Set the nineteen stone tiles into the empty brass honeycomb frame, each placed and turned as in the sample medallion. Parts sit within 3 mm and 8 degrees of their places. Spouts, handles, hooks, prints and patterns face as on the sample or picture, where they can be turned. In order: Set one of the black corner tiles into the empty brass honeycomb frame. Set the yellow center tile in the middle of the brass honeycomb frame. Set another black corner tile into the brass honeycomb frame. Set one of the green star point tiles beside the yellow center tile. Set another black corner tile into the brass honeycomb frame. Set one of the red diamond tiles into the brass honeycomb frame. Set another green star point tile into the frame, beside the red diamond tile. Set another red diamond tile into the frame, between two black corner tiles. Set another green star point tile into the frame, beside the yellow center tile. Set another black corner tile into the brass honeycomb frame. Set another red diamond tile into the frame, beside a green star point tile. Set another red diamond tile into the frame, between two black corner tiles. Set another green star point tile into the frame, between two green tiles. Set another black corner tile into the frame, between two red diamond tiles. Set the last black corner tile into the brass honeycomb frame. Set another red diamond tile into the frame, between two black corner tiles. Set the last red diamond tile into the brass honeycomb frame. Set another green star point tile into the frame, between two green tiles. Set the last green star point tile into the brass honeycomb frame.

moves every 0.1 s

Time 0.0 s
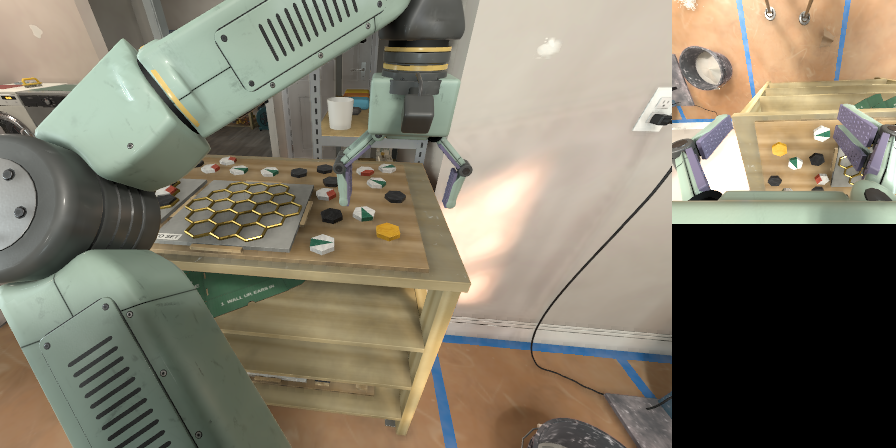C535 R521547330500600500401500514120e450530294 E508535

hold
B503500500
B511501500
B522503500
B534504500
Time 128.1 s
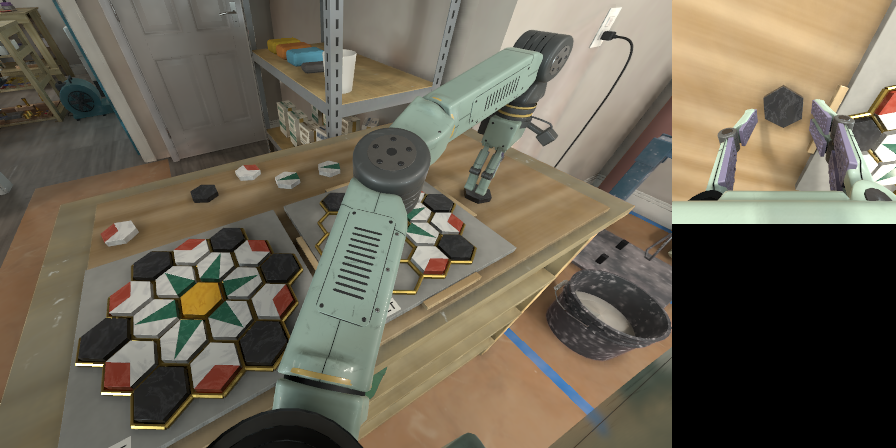C543 R586592384500600500430500428068e519553329 E474543

R500517501
R500515501
R500511500
R500506500
hold
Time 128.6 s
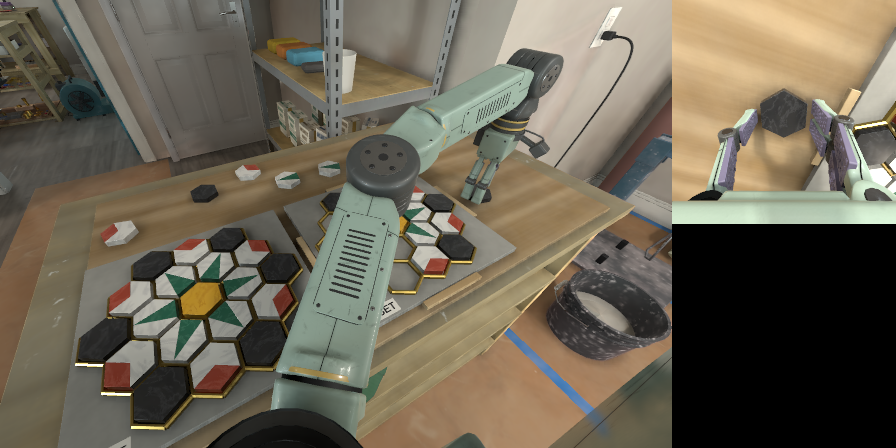C543 R587597384500600500430500428068e517556330 E474543

hold
R500500500500500500486
hold
hold
hold
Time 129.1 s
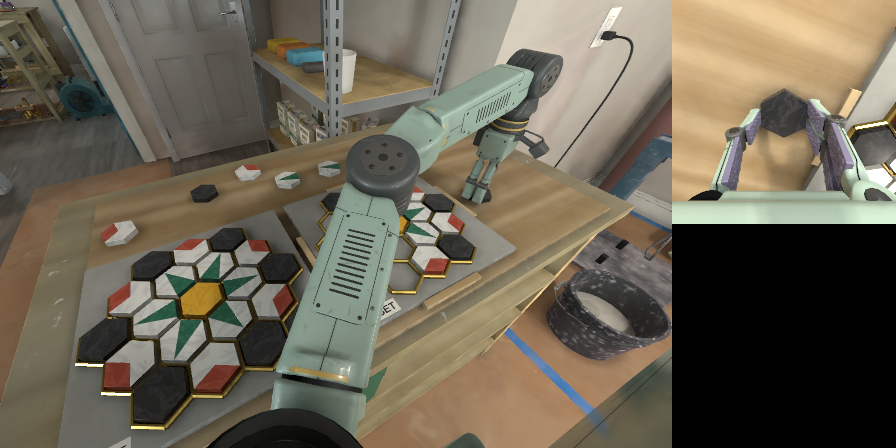C543 R586598384500600500430500428057e517556330 E474543

hold
hold
R500496500500500500492
R500491499
R496486495500497500500
R490483490500494500500
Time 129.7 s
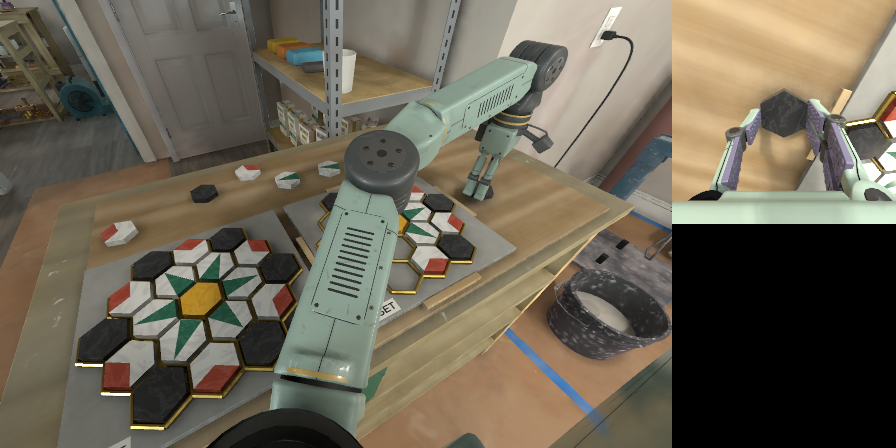C543 R585593383500600500432500426057e516554330 E474543

R482480482500491500500
R475481474500489500500
R468484465499487500500
R463489460499487500500
R461494459499488500500
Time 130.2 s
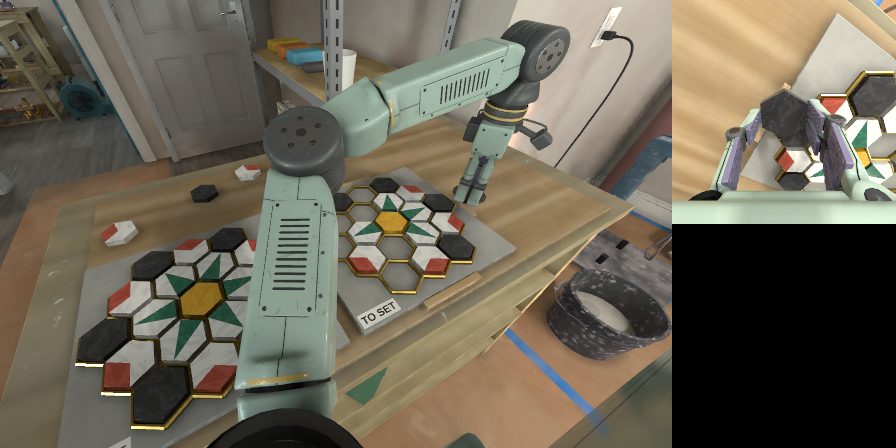C543 R570585366500600502450502414057e492547330 E474543

R461499459498488500500
R461500458498487500500
R461500458498487501500
R461501458499487501500
R461502459499487500500
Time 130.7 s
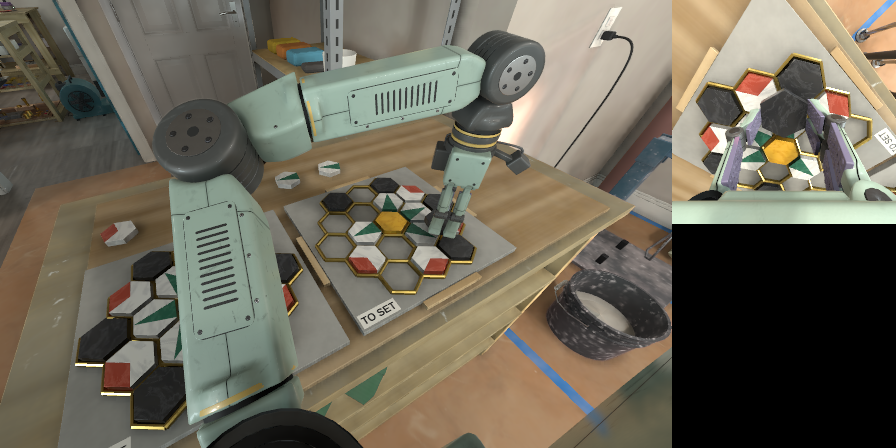C543 R551586346500600501469501405057e466542322 E474543

R460503458499487500500
R462504459498488500500e460510484
R467505464498488500500e466514487
R473506471499488500500e472509486
R481504480499490501500e481501487
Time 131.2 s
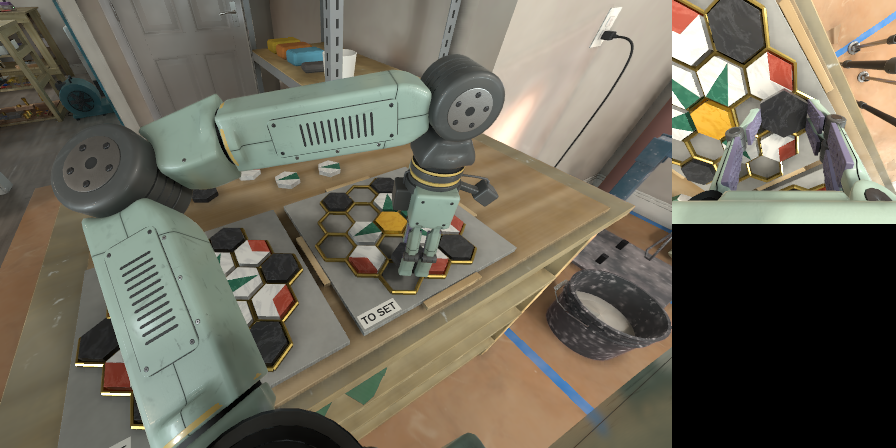C543 R532588325500600501493501400057e445545312 E474543

R487502486499493501500
R493501493499496500500
R497501497
R499500498
hold
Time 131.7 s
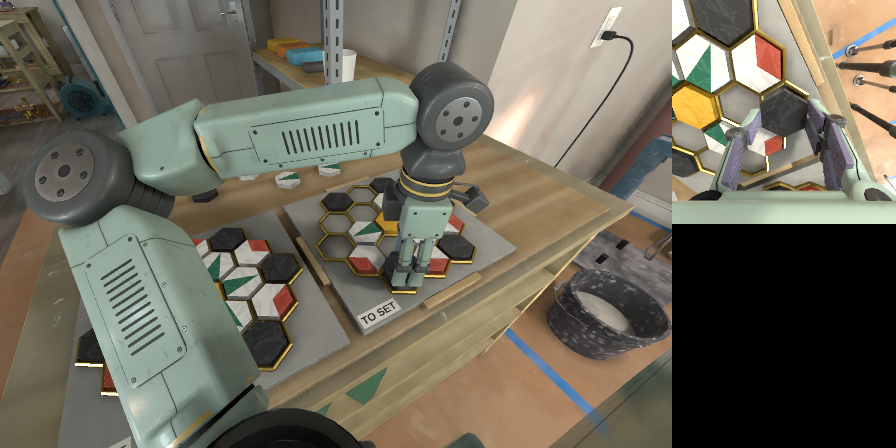C543 R529589322500600500498500400057e441545309 E474543

hold
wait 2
R500504500
R500508500
R500510500
R500509500
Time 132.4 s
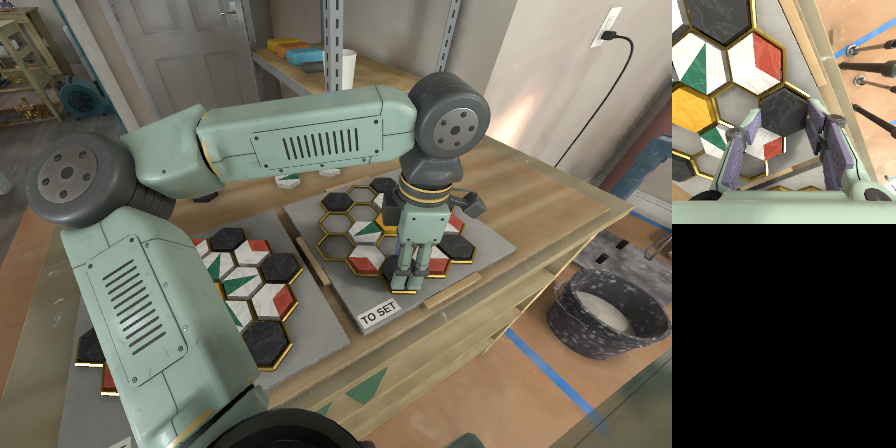C543 R529592322500600500498500400057e441546310 E474543

R500507500
R500505500
R500503500
R500501500500500500510
R500500500500500500505
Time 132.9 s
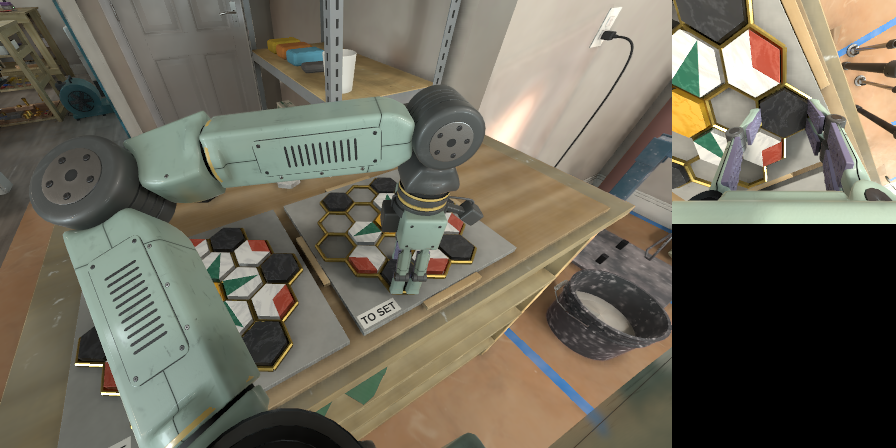C543 R529594322500600500498500400057e440547310 E474543

hold
hold
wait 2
R500497500
R499494501
R495490503
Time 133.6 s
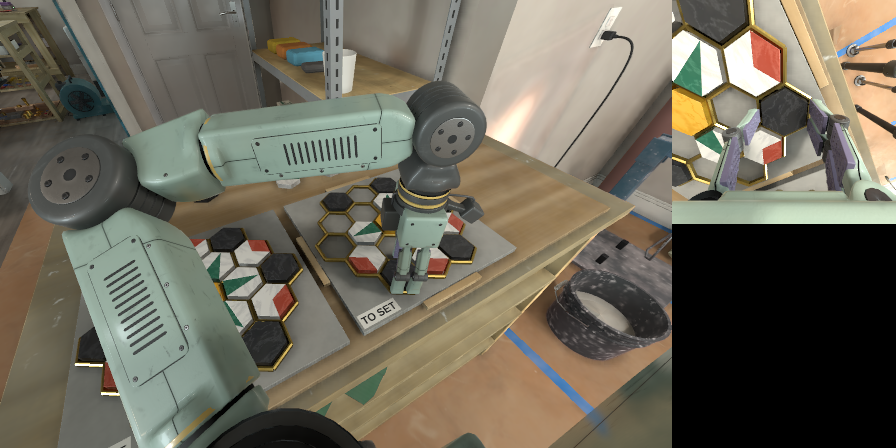C543 R529593322500600500498500400062e440546310 E474543

R489487506500499500506
R479485512
R470486517
R462490522
R456493525
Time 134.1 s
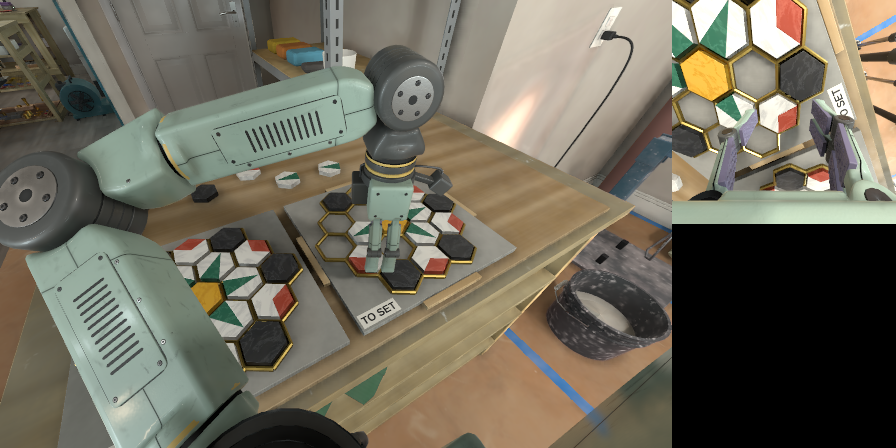C543 R516586329501600500499500400068e432549303 E474543

R455496526e478504477
R454498527e480497473
R455500526
R455500526e486500479
R455500526501499501500e490493479
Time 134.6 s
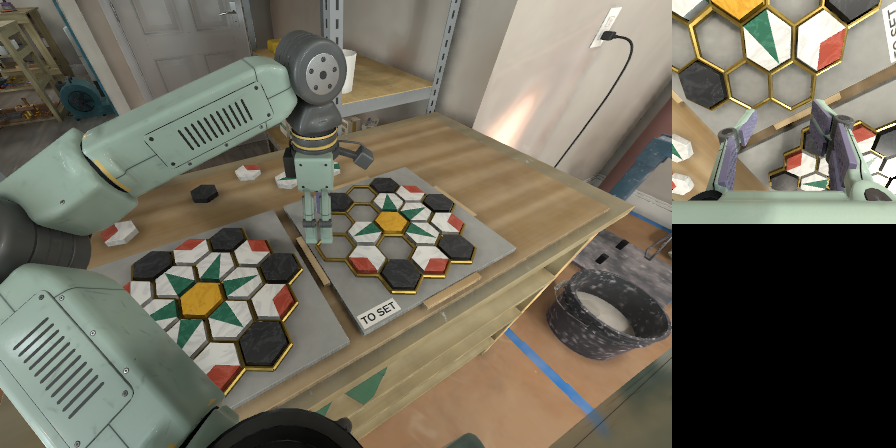C543 R494585342501600499499500400068e422551291 E474543

R455500526e492496484
R454500527
R454501527
R454501527500500501500e498494491
R456500526e501489493
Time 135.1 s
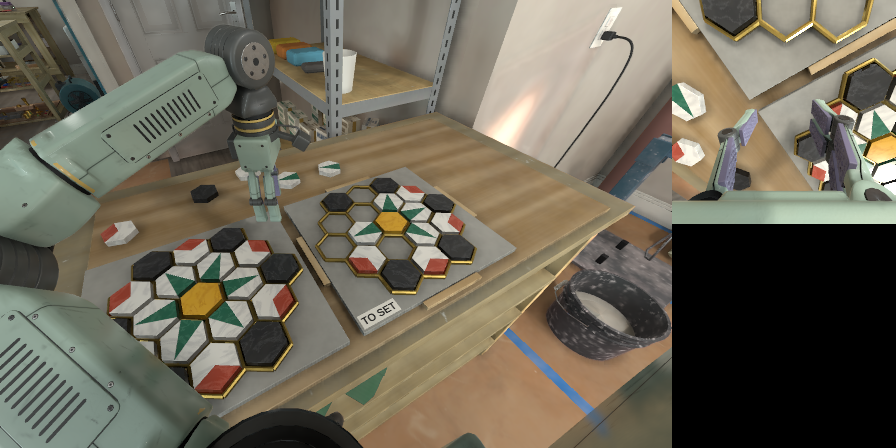C543 R467585357501600499500499400068e419551285 E474543

R455499526
R456500526
R455501527501499501500
R456503527
R456505527
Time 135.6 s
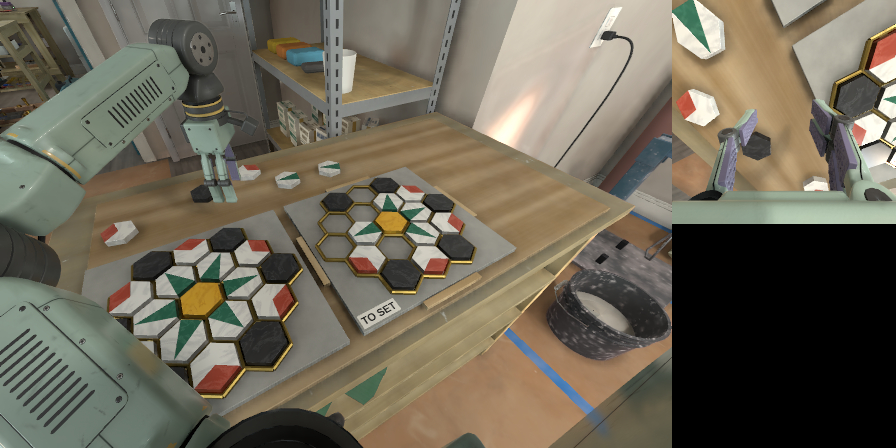C543 R442585370500600500501500400068e420551287 E474543

R456507527
R462508522
R470508518
R478506514
R487504510
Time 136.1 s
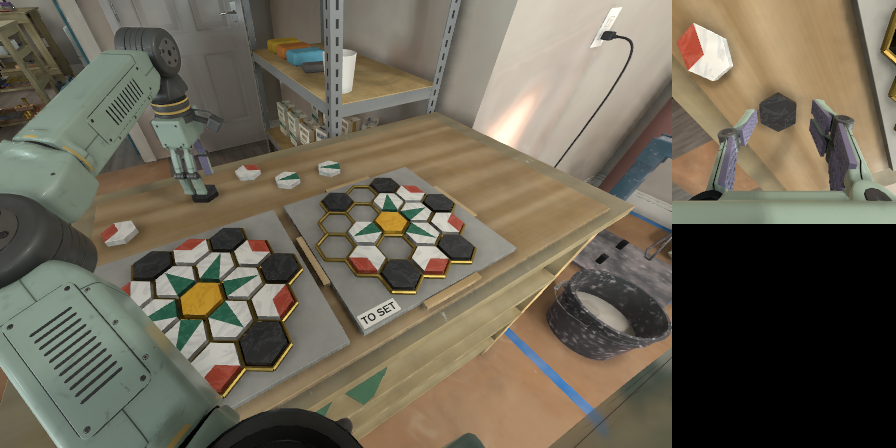C543 R423589381501600500501500400068e423554294 E474543

R493502506
R497501504
R499500502500499500500
hold
hold
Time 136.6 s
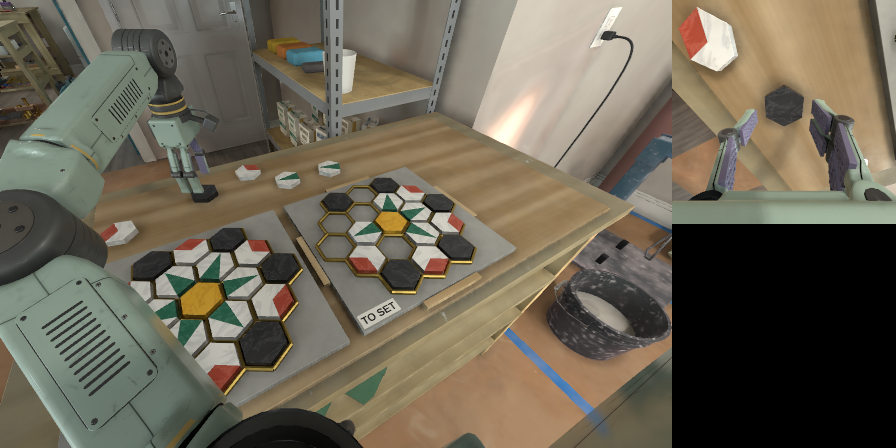C543 R421590383500600500501500400068e424554296 E474543

R500500500
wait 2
R500507500
R500513500
R500517500
R500515500
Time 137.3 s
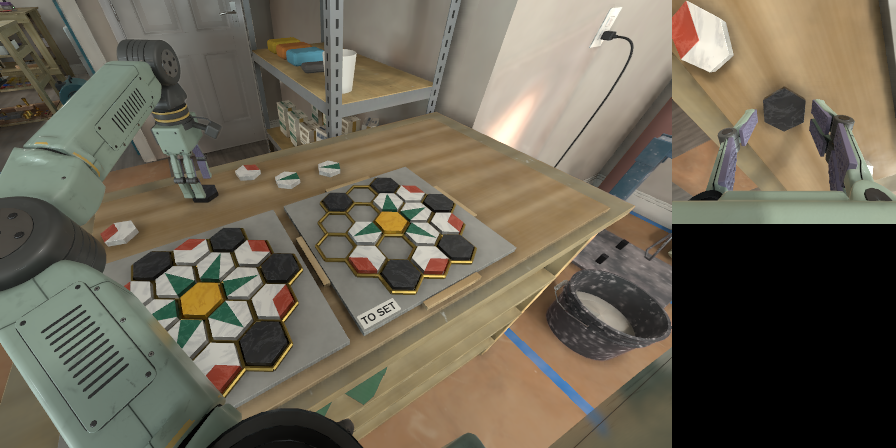C543 R421594383500600500501500400068e423556295 E474543

R500511500
R500506500500501500500
hold
hold
R500500500500500500486
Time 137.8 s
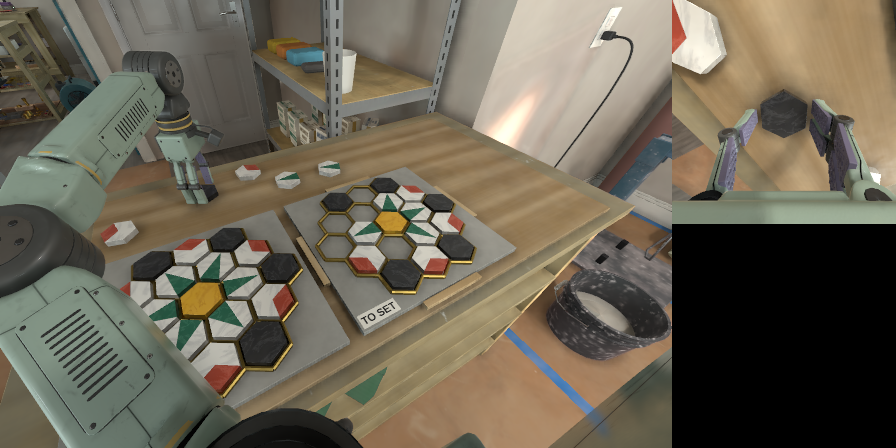C543 R421597383500600500501500400068e422558295 E474543

hold
hold
hold
hold
hold
R500496500500500500492
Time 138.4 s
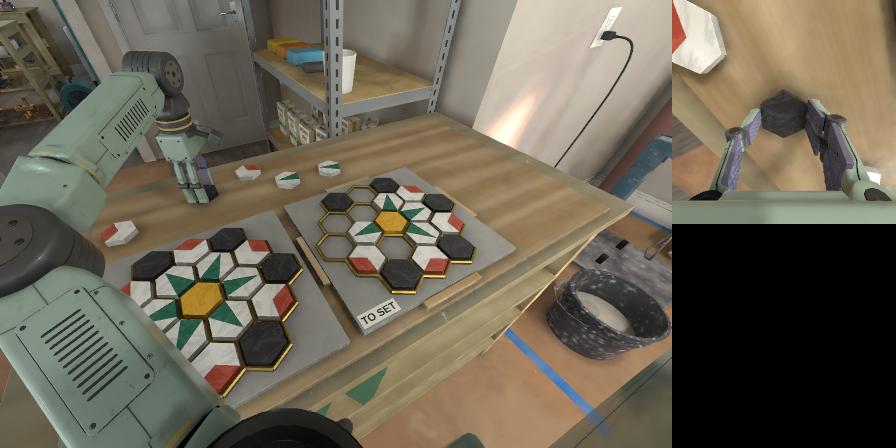C543 R421597383500600500501500400057e422558295 E474543

R501491500
R505486497
R511483493
R521480488
R530480483
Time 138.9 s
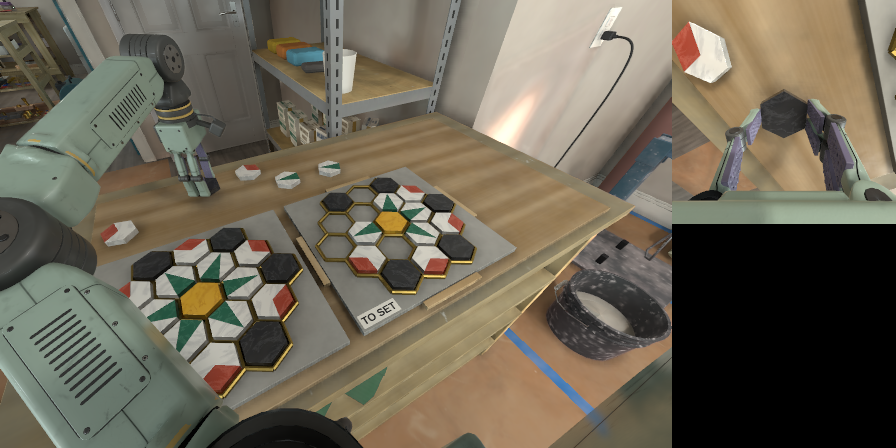C543 R426590380500600500501500400057e422554293 E474543

R538485478
R544490475
R547495473
R547498474499501499500
R547500474
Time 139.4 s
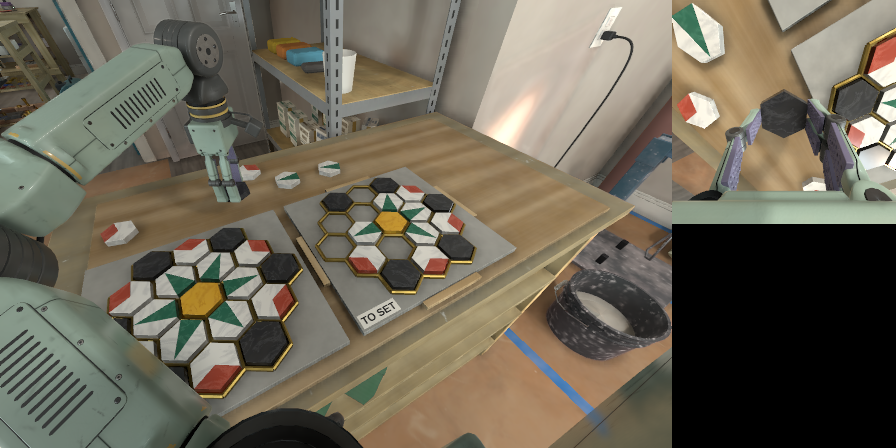C543 R449585367499600500500500400057e419550286 E474543

R547500474
R548500473
R547500474
R547501474500501499500
R547502474
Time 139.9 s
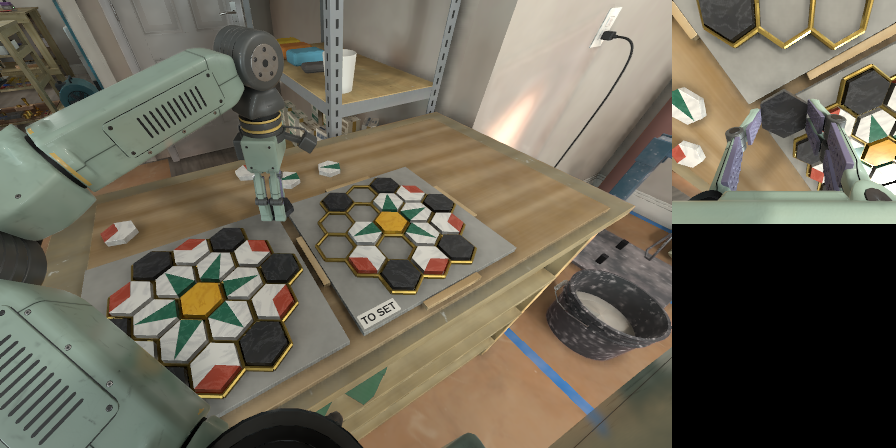C543 R474586353499600501499501400057e420547284 E474543

R547503474
R546504475
R540505478
R533505482
R524504487
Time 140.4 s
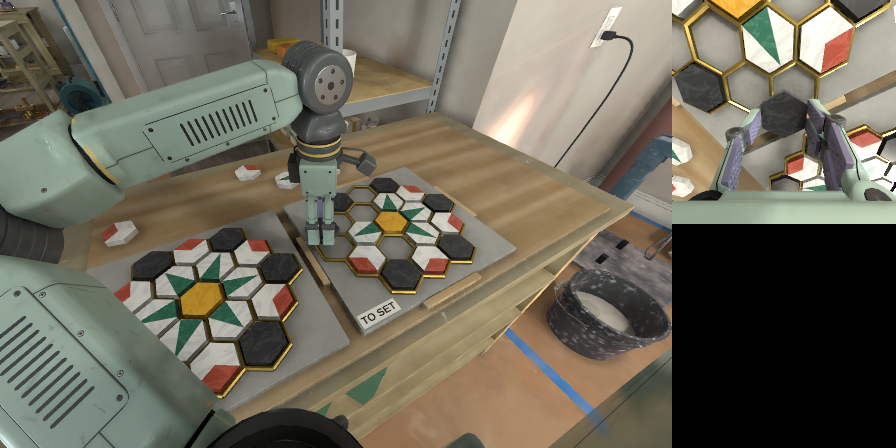C543 R496588341499600500499500400057e424543289 E474543

R516503492
R508502495
R504501498
hold
R501499500500501500500
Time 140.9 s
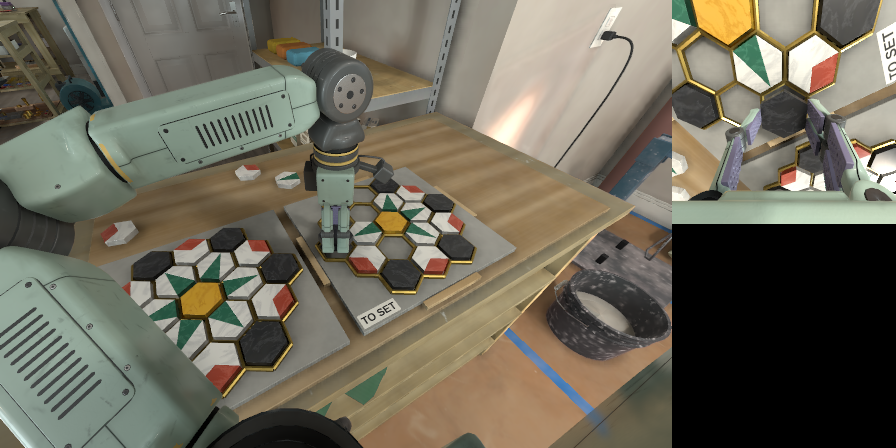C543 R501589339500600500499500400057e426542290 E474543

hold
hold
hold
R500504500
R500509500
R500511500
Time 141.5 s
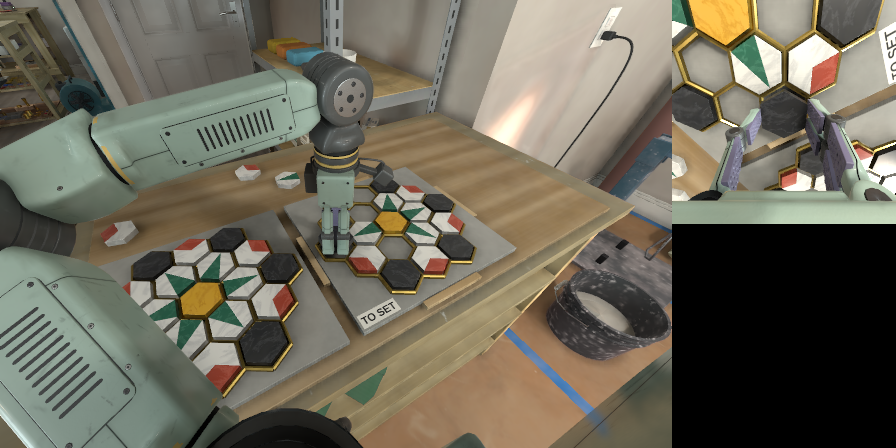C543 R501591339500600500498500400057e426543291 E474543

R500509500
R500507500
R500505500
R500503500
R500501500500500500510
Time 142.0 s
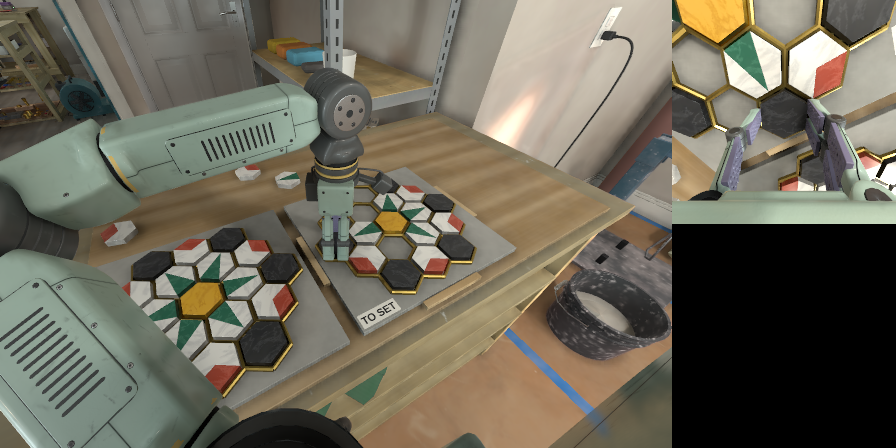C543 R501594339500600500498500400057e425545291 E474543

R500500500500500500505
hold
hold
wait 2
R500497500
R499493500
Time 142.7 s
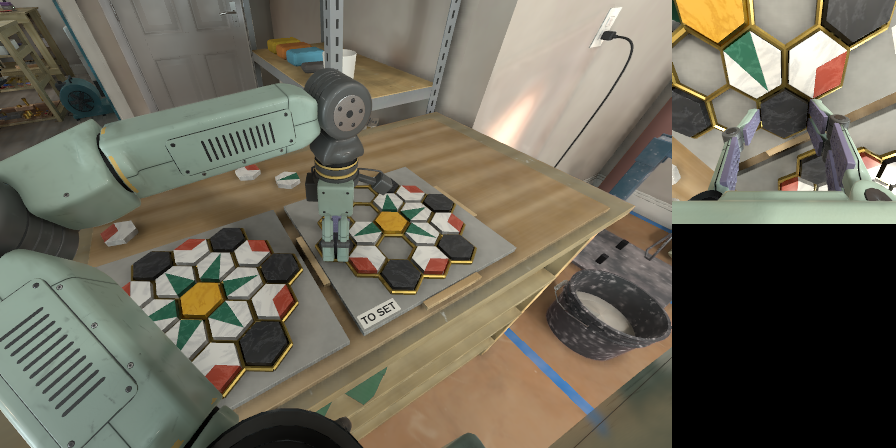C543 R501594339500600500498500400062e425544291 E474543

R494489500500502500500
R487487501500505500506
R476486503500507500500
R466487503500508500500
R457490504500509500500
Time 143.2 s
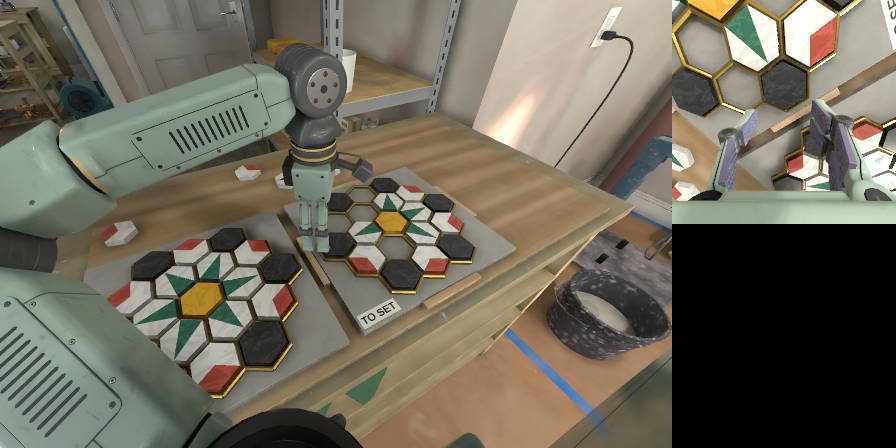C543 R491587339500600500489500401068e421546285 E474543

R452492505500509500500
R448496505499509501500e484512476
R448499505500509501500e488500470
R448500505500509501500e490499471
R448500505500509501500e493497474
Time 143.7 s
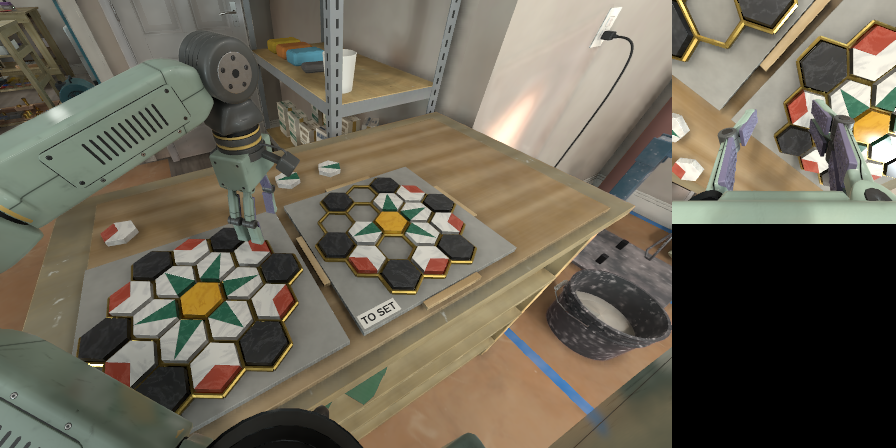C543 R467585341501600500473500404068e413550271 E474543

R447501506500509501500e494497476
R449500505500509501500e495501482
R448500505500509501500e495505486
R447500505500509501500e498497485
R449500505500509501500e499496488
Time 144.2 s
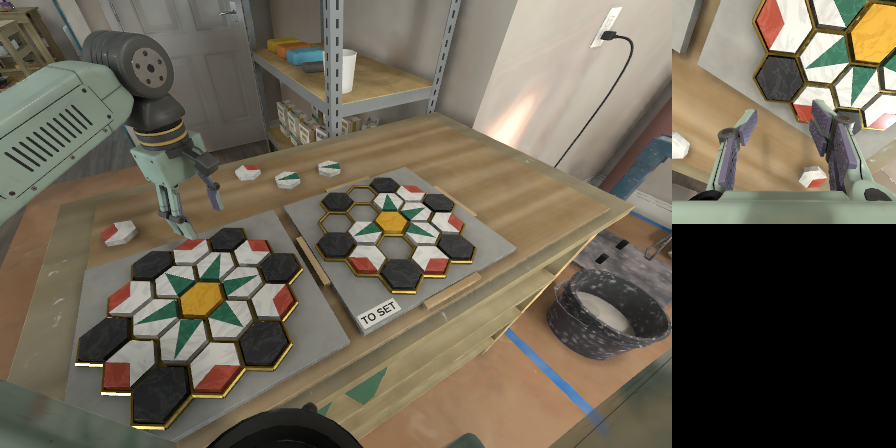C543 R439585344501600500457500409068e411550261 E474543

R448500505500509501500e498502493
R448502506500509501500e497508498
R449503506500509501500e498507501
R449505505500509501500e499505503
R449507505500509501500e502497502
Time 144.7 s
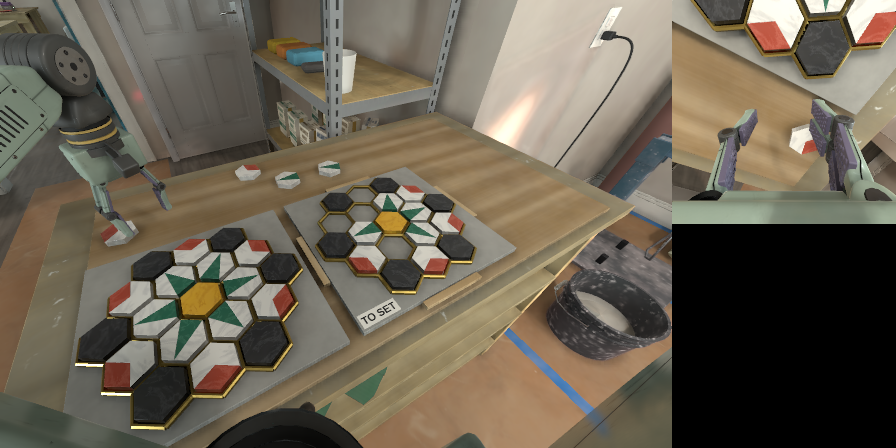C543 R411586346500600499443500418068e410553261 E474543

R455508505501509501500e502496504
R463506505501509501500e501500506
R475505504501507501500
R484504503500505501500
R492502502500503501500
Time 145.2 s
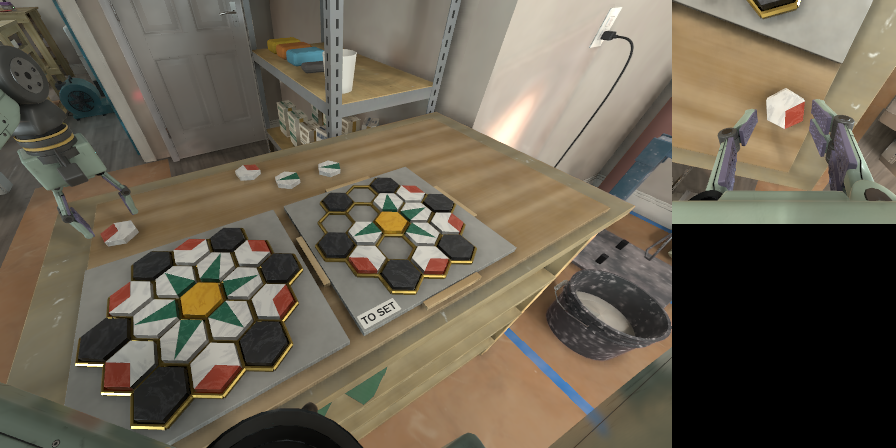C543 R390590348500600500431500428068e410553263 E474543

R496501501
hold
hold
hold
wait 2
R500506501
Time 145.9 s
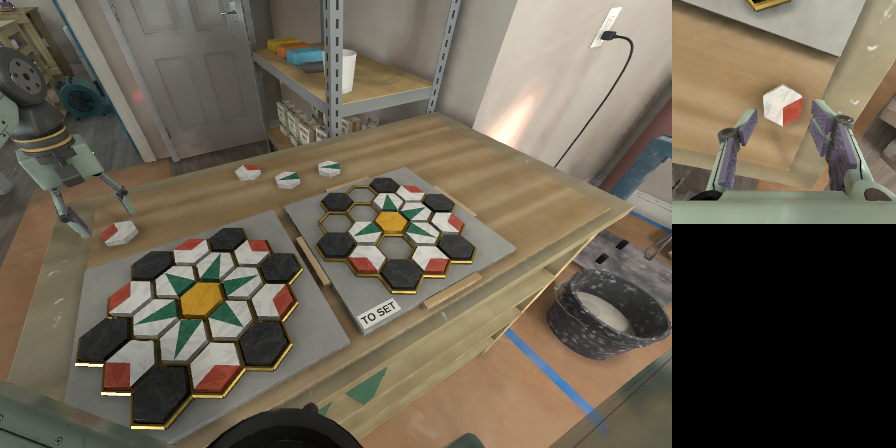C543 R389590348500600500430500429068e410553264 E474543

R501513501
R501516501
R500515500
R500511500
R500505500
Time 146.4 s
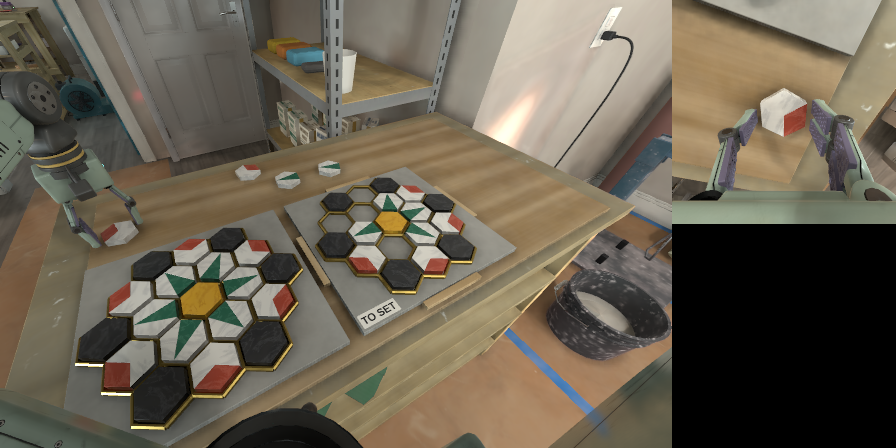C543 R389597348500600500430500429068e409557263 E474543

R501502500
hold
R500500500500500500486
hold
hold
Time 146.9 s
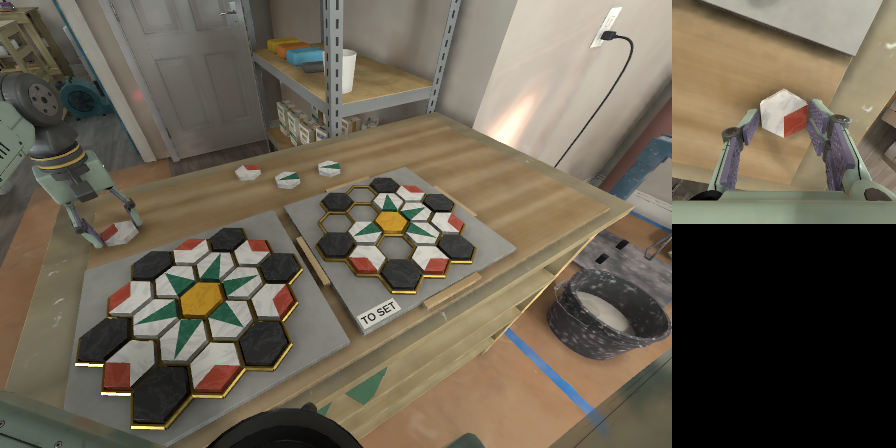C543 R389597348500600500430500429058e409557262 E474543

hold
hold
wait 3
R500496500500500500492
R501491500
R506486501500501500500
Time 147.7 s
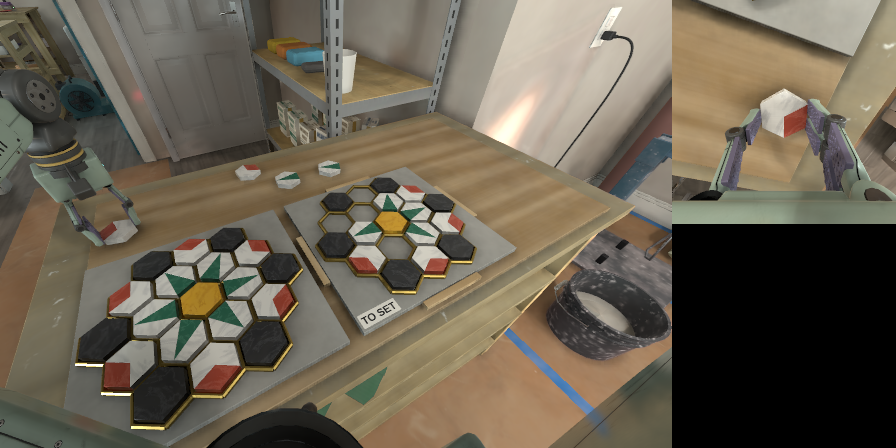C543 R389596348500600500430500429057e409556263 E474543

R513483501500502500500
R524481501500503500500
R534481501500503500500
R543485502500503500500
R549490502500503499500
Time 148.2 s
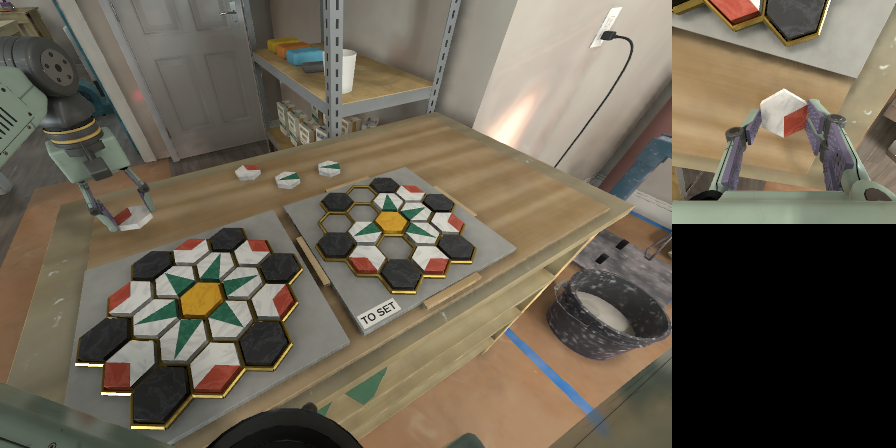C543 R404587349499600500427500432057e411551263 E474543

R552495503500504499500
R551498503500504499500
R553500503500504499500
R552500502499503499500
R552500502499503499500
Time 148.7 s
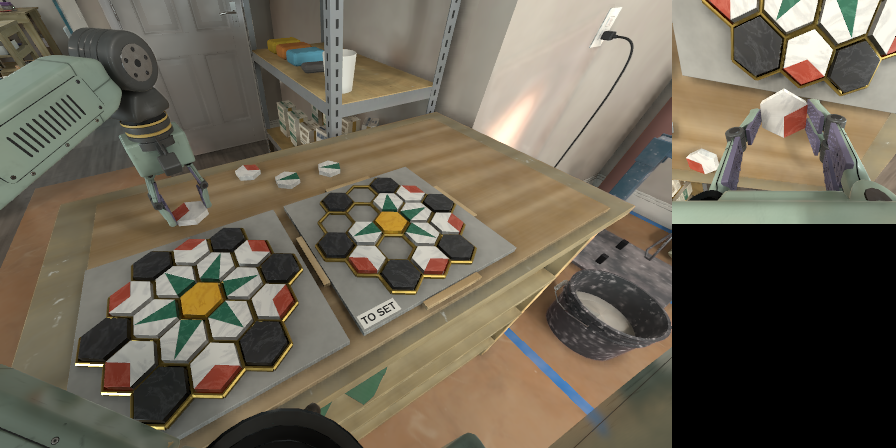C543 R432585351499600500422500437057e413548266 E474543

R552500503500503499500
R552500503500504499500e509491516
R552499503500504500500
R552499503500503500500
R551500503500503499500
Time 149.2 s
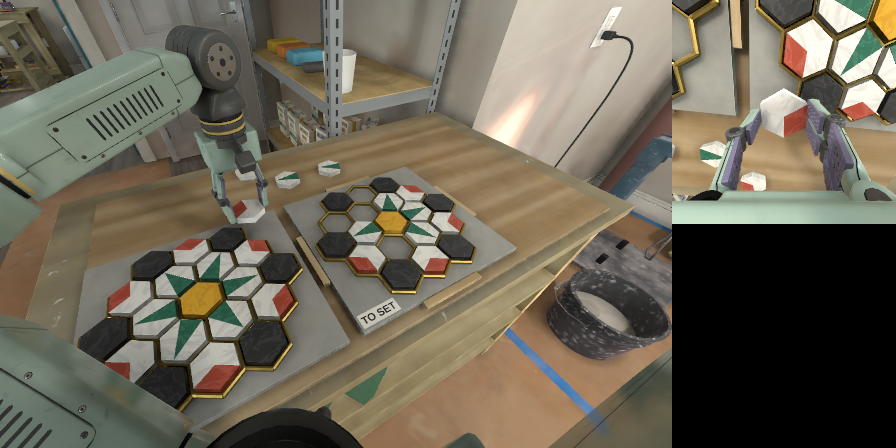C543 R460585353499600500419499442057e418544276 E474543

R552501502500504499500
R551502502500504499500
R552503502500503499500e515502530
R552505503500503499500e516509535
R545506503500504500500e517506530
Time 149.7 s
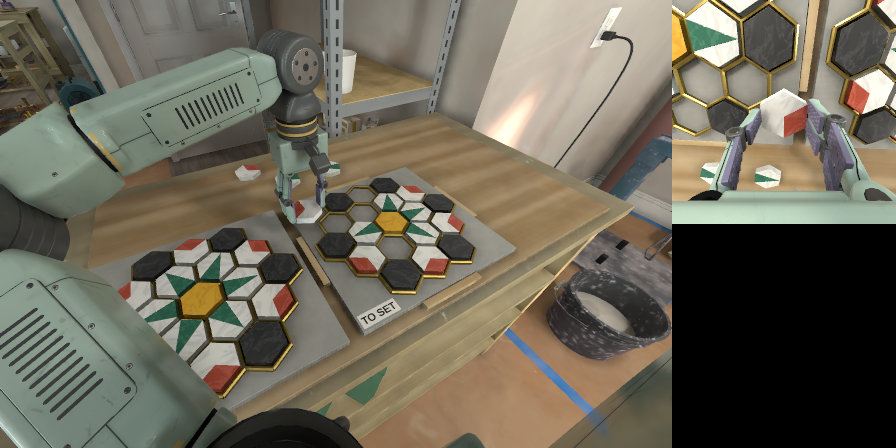C543 R489587354500600500415500447057e426544292 E474543

R535505502500504500500e515501521
R525503501
R517502500501501499500
R509501500
R505500501500501500500
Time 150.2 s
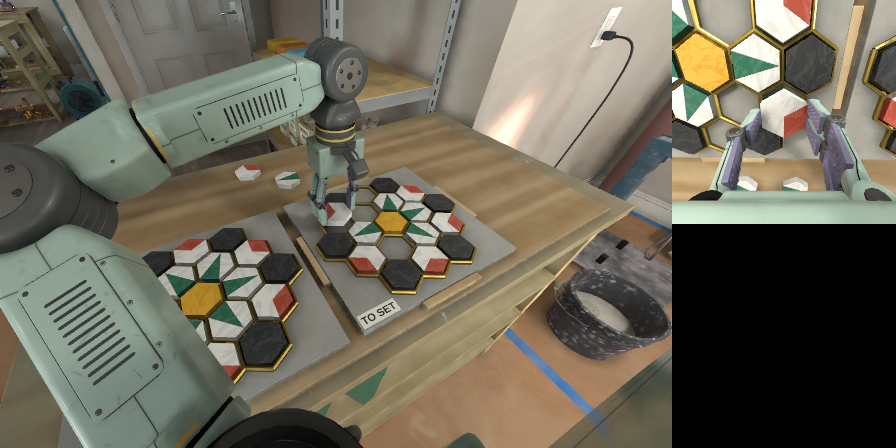C543 R501589355500600500413500451057e431544299 E474543

R502500501
hold
hold
hold
hold
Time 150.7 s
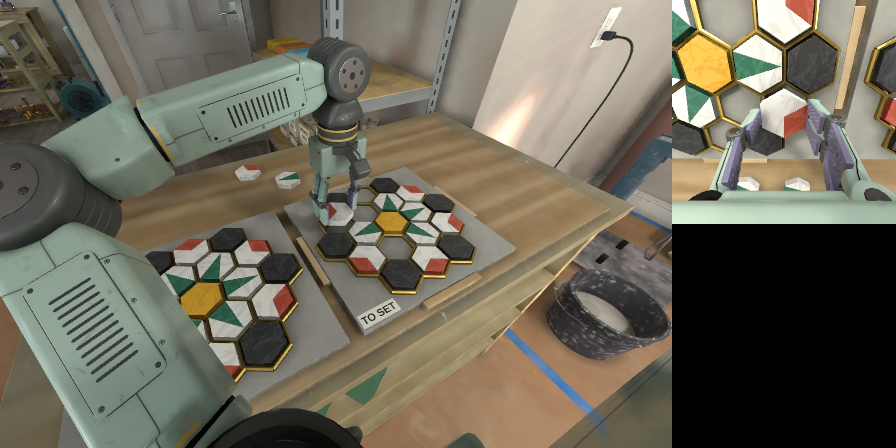C543 R502589355500600500413500451057e432544300 E474543

R500504499
R500508498
R499510498
R499510499
R500508499
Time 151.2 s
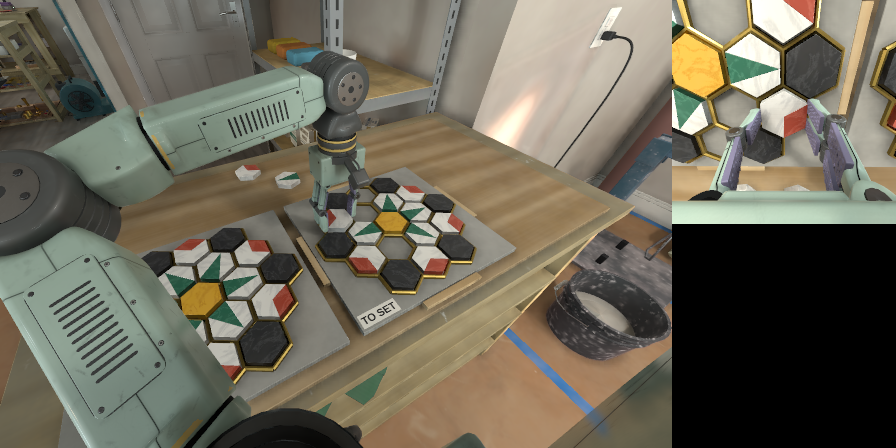C543 R501593355500600500413500451057e431545299 E474543

R500505500
R500503499
R500501499500500500510
R500500499500500500505
R500500500
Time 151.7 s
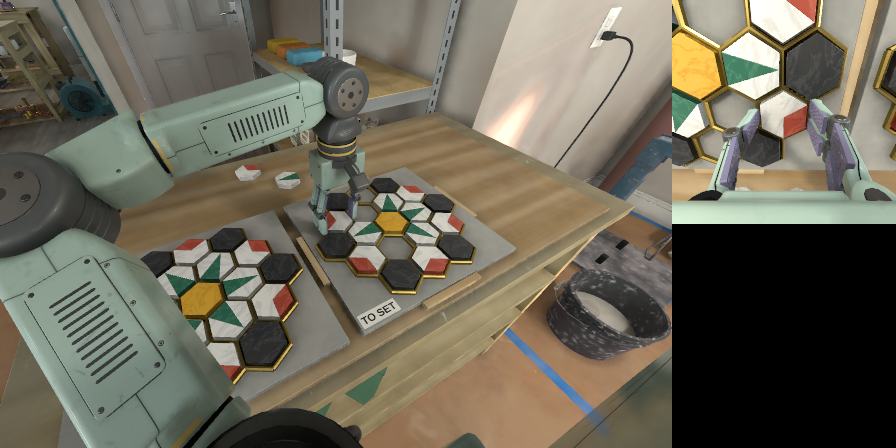C543 R501594354500600500413500451062e430546299 E474543

hold
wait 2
R500497500
R500493501
R496489504500499500500
R490487508500498500506
